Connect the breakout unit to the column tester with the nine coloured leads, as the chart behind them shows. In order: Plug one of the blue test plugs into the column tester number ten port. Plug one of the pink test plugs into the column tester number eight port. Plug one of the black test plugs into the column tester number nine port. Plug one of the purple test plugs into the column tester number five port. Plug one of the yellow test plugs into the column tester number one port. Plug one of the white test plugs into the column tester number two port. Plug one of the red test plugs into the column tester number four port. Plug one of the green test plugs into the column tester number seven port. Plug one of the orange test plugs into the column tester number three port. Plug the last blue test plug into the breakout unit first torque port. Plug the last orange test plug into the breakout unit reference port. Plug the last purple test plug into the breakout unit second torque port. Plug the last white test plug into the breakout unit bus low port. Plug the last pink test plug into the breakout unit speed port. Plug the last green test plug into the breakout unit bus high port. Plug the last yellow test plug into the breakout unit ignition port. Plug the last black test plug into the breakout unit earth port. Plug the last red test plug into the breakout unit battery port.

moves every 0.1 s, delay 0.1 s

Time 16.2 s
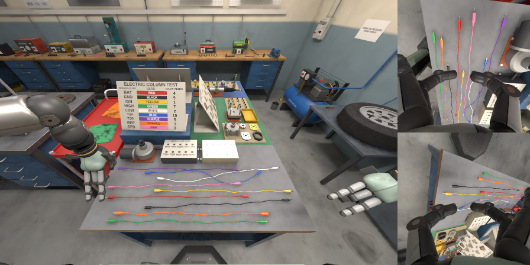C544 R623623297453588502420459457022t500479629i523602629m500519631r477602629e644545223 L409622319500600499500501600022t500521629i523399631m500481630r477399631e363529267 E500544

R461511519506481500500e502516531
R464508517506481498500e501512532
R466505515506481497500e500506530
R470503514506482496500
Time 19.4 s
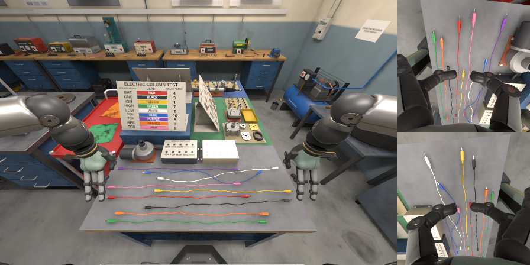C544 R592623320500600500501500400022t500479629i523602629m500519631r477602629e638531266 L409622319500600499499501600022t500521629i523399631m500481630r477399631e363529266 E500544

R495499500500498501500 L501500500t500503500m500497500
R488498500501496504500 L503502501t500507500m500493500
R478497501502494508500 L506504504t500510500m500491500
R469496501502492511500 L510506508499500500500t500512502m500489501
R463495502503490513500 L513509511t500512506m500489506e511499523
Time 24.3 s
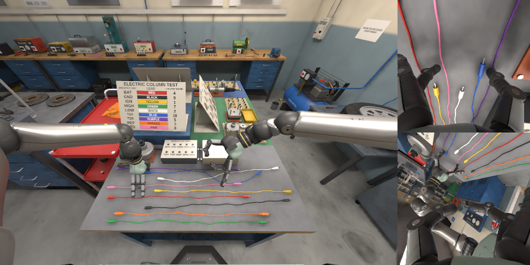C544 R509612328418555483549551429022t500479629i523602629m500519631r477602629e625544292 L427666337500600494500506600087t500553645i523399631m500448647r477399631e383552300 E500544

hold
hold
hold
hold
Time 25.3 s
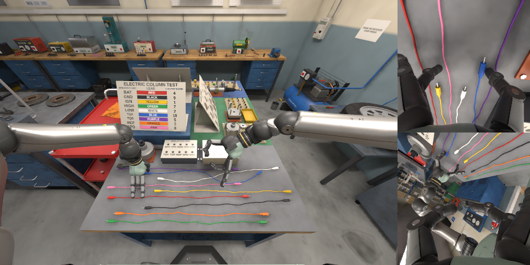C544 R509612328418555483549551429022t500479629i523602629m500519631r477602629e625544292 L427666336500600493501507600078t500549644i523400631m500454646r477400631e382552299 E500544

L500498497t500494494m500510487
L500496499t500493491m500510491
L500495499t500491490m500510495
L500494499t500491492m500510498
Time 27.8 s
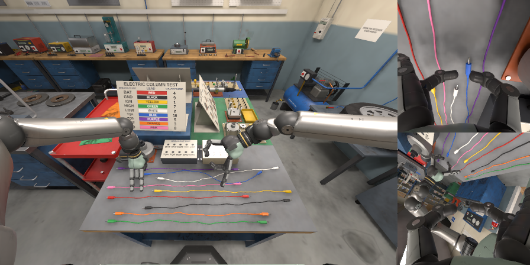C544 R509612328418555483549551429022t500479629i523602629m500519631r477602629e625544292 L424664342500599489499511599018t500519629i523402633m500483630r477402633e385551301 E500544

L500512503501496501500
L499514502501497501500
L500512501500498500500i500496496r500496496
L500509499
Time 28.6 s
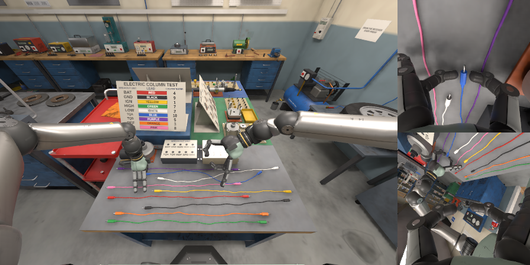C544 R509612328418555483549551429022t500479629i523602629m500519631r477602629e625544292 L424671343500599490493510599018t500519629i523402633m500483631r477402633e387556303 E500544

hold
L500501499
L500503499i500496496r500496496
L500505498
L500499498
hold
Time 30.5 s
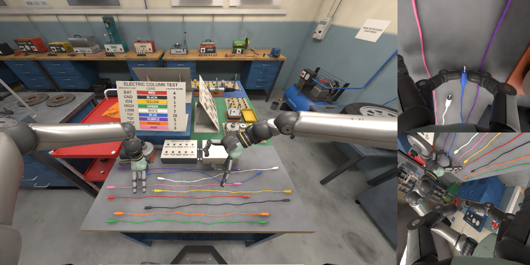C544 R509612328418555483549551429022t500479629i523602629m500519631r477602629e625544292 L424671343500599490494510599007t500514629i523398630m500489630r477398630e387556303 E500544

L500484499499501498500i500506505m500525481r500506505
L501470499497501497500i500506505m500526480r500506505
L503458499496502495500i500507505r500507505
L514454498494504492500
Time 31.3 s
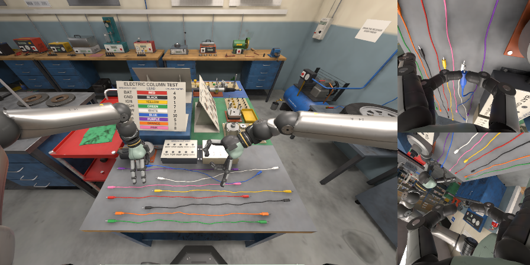C544 R509612328418555483549551429022t500479629i523602629m500519631r477602629e625544292 L434648342516596476504524597004t500512628i523411640m500490630r477411640e386547303 E500544

L550487492489506487500e528505519
L551487491489506486500e528507519
L550488491489506486500i500502501r500502501
L551486492489506486500
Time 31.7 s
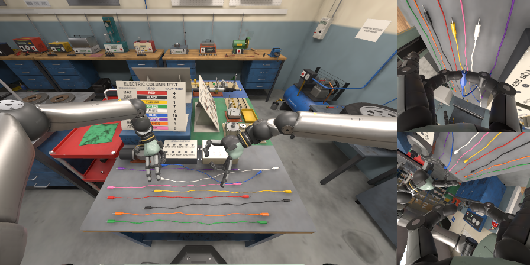C544 R509612327418555483549550429022t500479629i523602629m500519631r477602629e625544291 L457642338531585458519538591004t500512628i523416643m500490630r477416643e397548310 E500544

L549488492489505486500
L549488492489505486500i500502501r500502501
R499500500 L549488491489506486500
R495504504 L548488491490506487500
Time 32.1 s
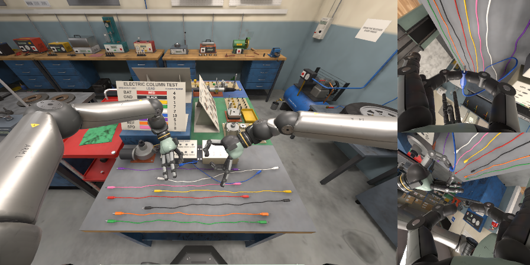C544 R509612328418555483549551429022t500479629i523602629m500519631r477602629e625544291 L479636335544569442535547581004t500512628i523417643m500490630r477417643e411552317 E500544

R491509508 L544490492491505488500
R489511511 L532492494493503491500
R489511511 L519495495495502494500
R492506506501500500500 L507497496
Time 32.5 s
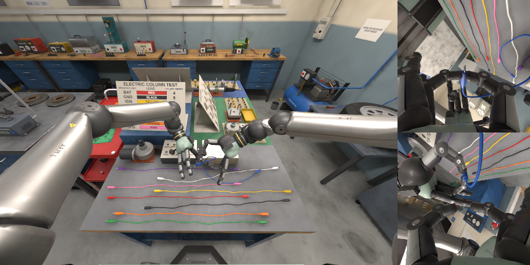C544 R506615330418555483549551429022t500479629i523602629m500519631r477602629e621546296 L496632333549554431548550573004t500512628i523418644m500490630r477418644e427556321 E500544

R496501501
hold
L499499498
hold
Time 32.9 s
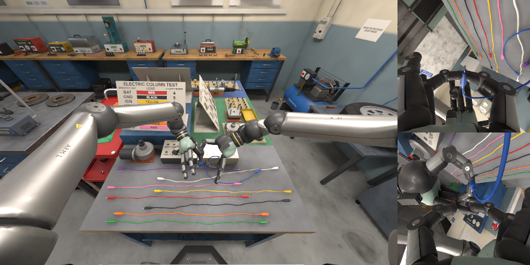C544 R504617333418555483549551429022t500479629i523602629m500519631r477602629e619546297 L500631332550550429550550571004t500512628i523418644m500490630r477418644e430556321 E500544

hold
hold
hold
R499506495
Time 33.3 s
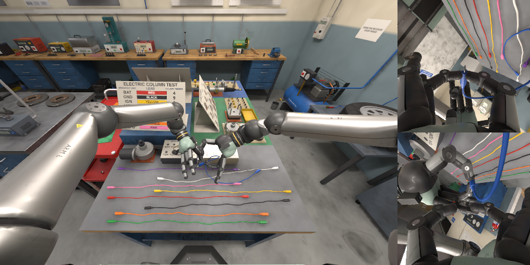C544 R504617333418555483549551429022t500479629i523602629m500519631r477602629e619546297 L500631332550550429550550571004t500512628i523418644m500490630r477418644e430556321 E500544

R498513492
R497520493
R495522496
R494520500
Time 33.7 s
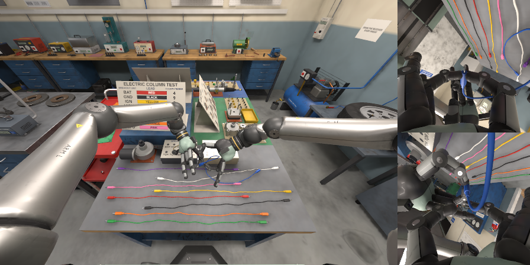C544 R504623331418555483549551429022t500479629i523602629m500519631r477602629e619549298 L500631332550550429550550571004t500512628i523418644m500490630r477418644e430556321 E500544

R494515503
R496507502
hold
R500499499
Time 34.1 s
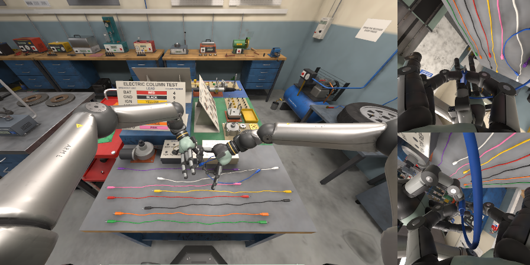C544 R502629332418555483549551429022t500479629i523602629m500519631r477602629e616553300 L500631332550550429550550571004t500512628i523418644m500490630r477418644e430556321 E500544

hold
Rt500503500m500498500
R500499500t500506500m500495500
R501498500m500495500
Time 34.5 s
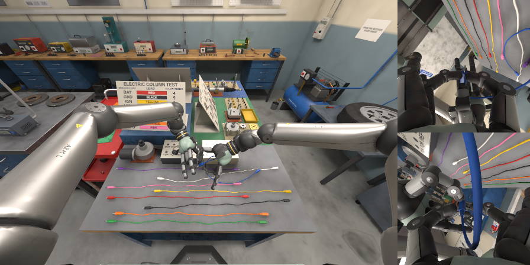C544 R502629332418555483549551429021t500480629i523602629m500519631r477602629e616553301 L500631332550550429550550571004t500512628i523418644m500490630r477418644e430556321 E500544

Rt500504500m500495500
Rt500498500m500495500
Rm500495500
Rm500495500
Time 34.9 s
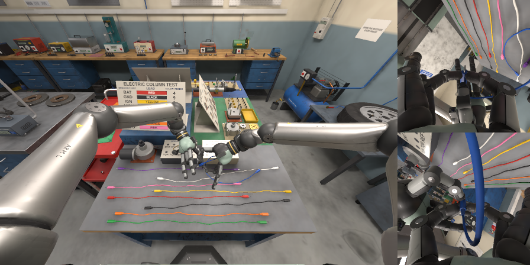C544 R502629332418555483549551429011t500483630i523602629m500512631r477602629e616552300 L500631332550550429550550571004t500512628i523418644m500490630r477418644e430556321 E500544

Rm500498500
Rt500508496i500499501m500490494r500499501
Rt500515492i500497503m500481486r500497503
Rt500519488i500494505m500475479r500494505
Rt500517489i500494505r500494505
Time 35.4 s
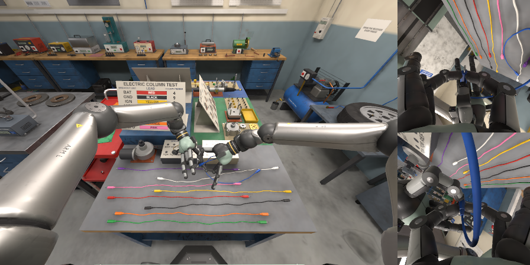C544 R502629332418555483549551429006t500485628i523601630m500509630r477601630e616553300 L500631332550550429550550571004t500512628i523418644m500490630r477418644e430556321 E500544

Rt500517489i500494505m500474479r500494505
Ri500494505r500494505
Ri500493505r500493505
Ri500493504r500493504
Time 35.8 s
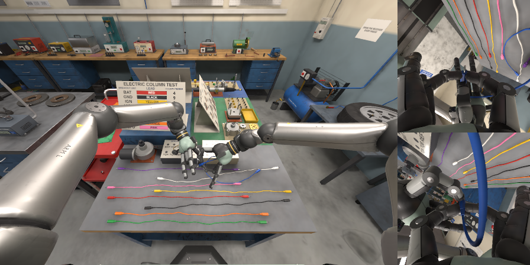C544 R502629332418555483549551429006t500485628i523594636m500509630r477593637e616553300 L500631332550550429550550571004t500512628i523418644m500490630r477418644e430556321 E500544

Ri500493504r500493504
R499499500i500493504r500493504
Ri500493504r500493504
Ri500493504r500493504
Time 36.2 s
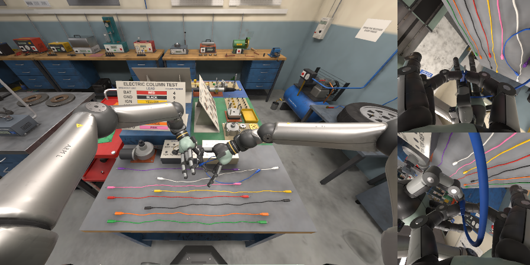C544 R502629332418555483549551429006t500485628i523586641m500509630r477586641e616552300 L500631332550550429550550571004t500512628i523418644m500490630r477418644e430556321 E500544

R499499499
Ri500496502r500496502
hold
Lt500491495m500515491
L500500497500500499500t500500501m500501500
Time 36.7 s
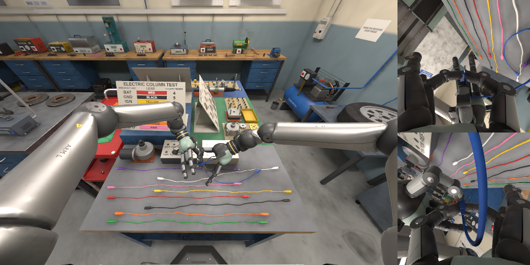C544 R502629332418555483549551429006t500486628i523578645m500509630r477578645e616552300 L500631332550550429550550571004t500512628i523418644m500490630r477418644e430556321 E500544

Lt500501500m500500501
Lm500499500
Lt500501499
Lt500501500m500499500
L496501499t500505500i500499499m500495500r500499499
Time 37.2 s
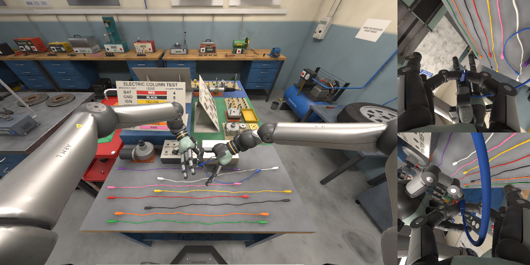C544 R502629332418555483549551429006t500486628i523578645m500509630r477578645e616553300 L500631332550550429550550571007t500514628i523418644m500489630r477418644e430556321 E500544

L490502502t500507501i500489493m500493500r500489493
R501499500499501500500 L478505505502500501500t500507501i500487492r500487492
R503499502499503498500 L463508507503499502500t500502500i500487491m500498500r500487491
R508499506497506496500 L453507503505498505500t500499500i500489491r500489491
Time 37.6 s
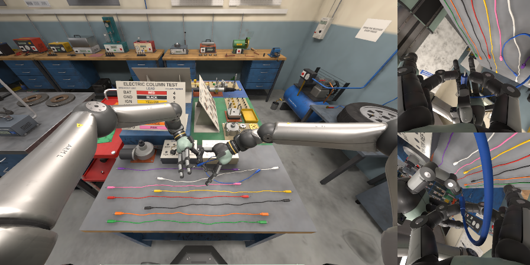C544 R502629332418555483548551429006t500486628i523578645m500509630r477578645e616553300 L495633334550551430550549571019t500519629i523410639m500483630r477410639e429555321 E500544

R513498511495510493500 L446506496507497508500i500491493r500491493
R518499515494512491500e501489497 L445505491509496510500
R520498516494513489500 L445504489510496511500
R521499517494514489500 L446504489510496511500
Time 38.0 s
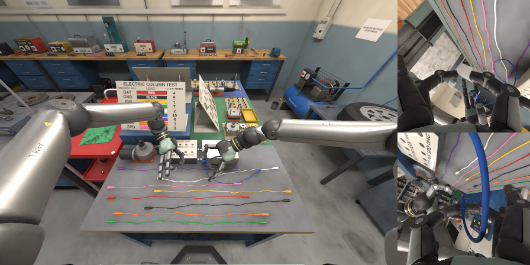C544 R507629336421560489544543421006t500486628i523578645m500509630r477578645e618550298 L476636334547560436543548576019t500519628i523399630m500483630r477399630e410551316 E500544

R522498518493514489500 L445505489509496512500
R522499518493514489500 L447505489509497511500
R522499518493514489500 L447505490510497511500
R521499517493513490500 L447505489509496511500
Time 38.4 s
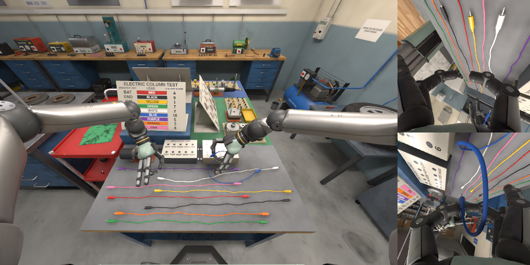C544 R518629346431573498530527408006t500486628i523578645m500509630r477578645e619545297 L450639330538578450530541586018t500519628i523398629m500483630r477398629e390547305 E500544

R521498518494514489500 L446505489509496511500
R522498518494514489500 L446505489509496512500
R522499517493514489500m500473477 L448505489509497511500
R522499518493514489500 L447505490510497511500e478495470
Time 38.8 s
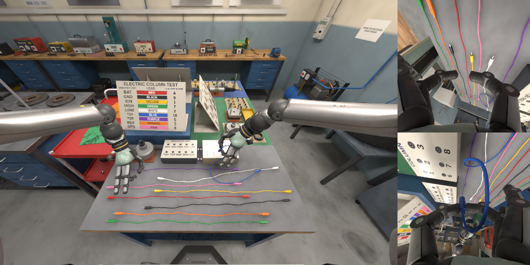C544 R528629354443582503514514402006t500486628i523578645m500509630r477578645e618541299 L426641325527589463518533593018t500519628i523398629m500483630r477398629e376544292 E500544

R521499518493514489500e482486512 L447506490510496511500
R522499518493514489500e482487512 L447506490509496512500
R522498518494513489500 L447507490509496512500
R521501518494513490500 L451513493509496511500
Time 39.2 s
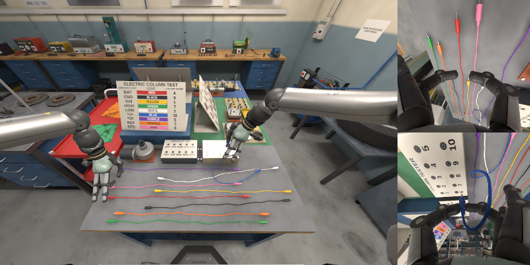C544 R538629363458591504494502400006t500486628i523578645m500509630r477578645e612536303 L403645322514596477509522597018t500519628i523398629m500483630r477398629e366543277 E500544

R520504517494513490500 L457521496508497509500
R516512513495510492500 L470530501506498507500
R510520508497506495500 L485536506e502515509
R505523504 L497533508e506518516
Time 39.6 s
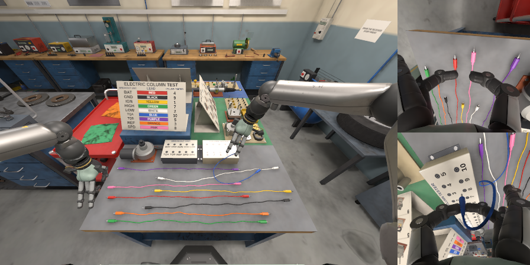C544 R546632370472596502476495403006t500486628i523578645m500509630r477578645e604535308 L384654321502599489502511599018t500519628i523398629m500483630r477398629e361548268 E500544

R503520501500501499500 L502524506e505515514
R502513498 L502514503
R500504497
L501500498
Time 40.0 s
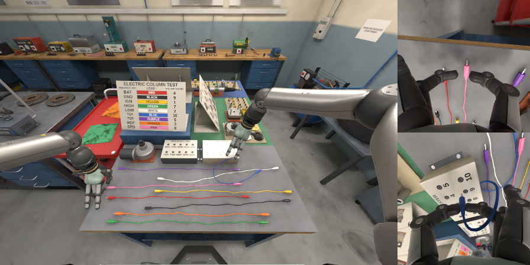C544 R548641371474597501474494404006t500486628i523578645m500509630r477578645e602539309 L383665323501599489502511599018t500519628i523398630m500483630r477398629e362553271 E500544

hold
hold
hold
R502500499
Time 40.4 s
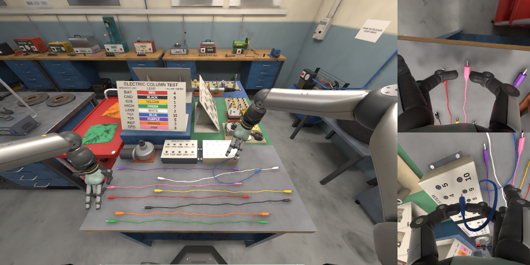C544 R547640371474597501474494404006t500486628i523578645m500509630r477578645e602539310 L383666323501599489502511599018t500519628i523398630m500483630r477398629e363553272 E500544

R503500499
hold
hold
hold
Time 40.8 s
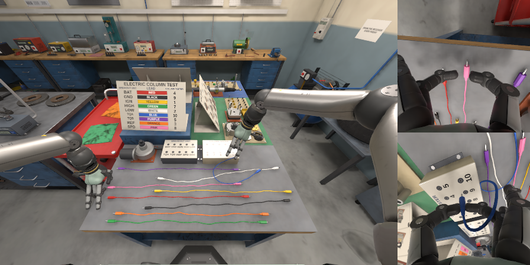C544 R548641371474597501474494404006t500486628i523578645m500509630r477578645e602539310 L383666323501599489502511599018t500519628i523398630m500483630r477398629e363553272 E500544

R501501499 L501499500500499501500
R502503498 L501500500
R503504498 L501502500500498500500
R504504498 L501502500501498500500
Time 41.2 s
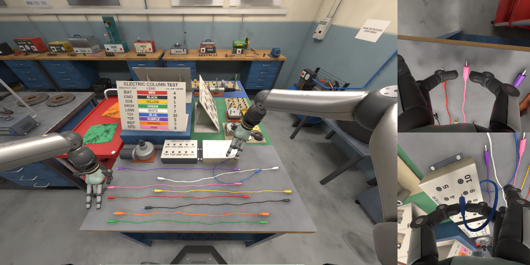C544 R548641371474597501474494404006t500486628i523578645m500509630r477578645e602539310 L383666323500599489501511599018t500519628i523398630m500483630r477398629e363554273 E500544

R503505498 L501502500501498500500
R503505498 L501502500
R503505498 L501503500500499501500
R503504498 L501504500
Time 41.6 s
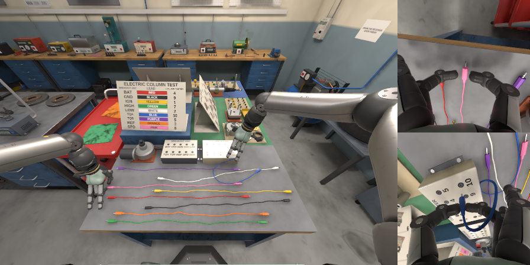C544 R549644371474597501474494404006t500486628i523578645m500509630r477578645e603541310 L383668324500599490498510599018t500519628i523398630m500483630r477398629e363554273 E500544

R503504498 L501504500500499500500
R503504498 L501503499
R503504498 L501503499
R503504498 L501503499
